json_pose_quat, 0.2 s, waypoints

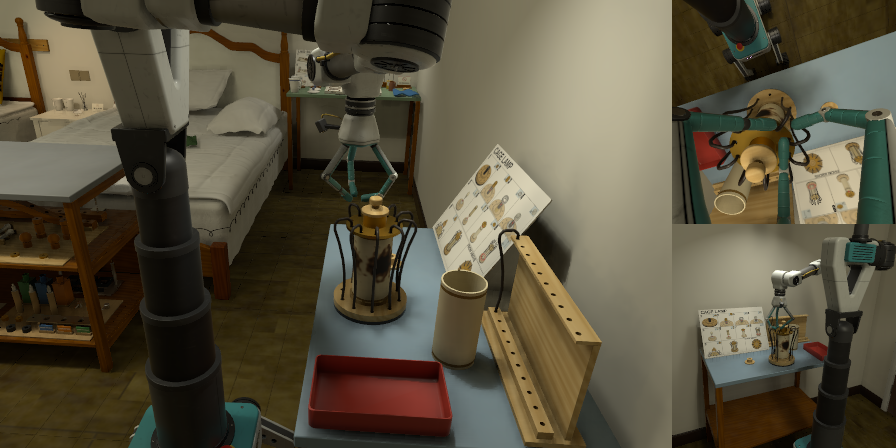R 375 104 206, 0 1 -100, 77 64 0, 22, tips 0 -18 168, 16 9 168, -15 8 168. Base. Camera 338 -847 601, 0 91 -42, 100 2 2
{"arm": {"position": [0.375, 0.104, 0.206], "rotation": [0.002, -0.427, -0.904, -0.003], "gripper": 0.022, "thumb": [0.000, -0.018, 0.168], "index": [0.016, 0.009, 0.168], "middle": [-0.015, 0.008, 0.168]}, "base": [0.000, 0.000, 0.000]}

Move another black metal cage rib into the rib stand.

{"arm": {"position": [0.374, 0.105, 0.200], "index": [0.015, 0.009, 0.168], "middle": [-0.016, 0.009, 0.168]}}
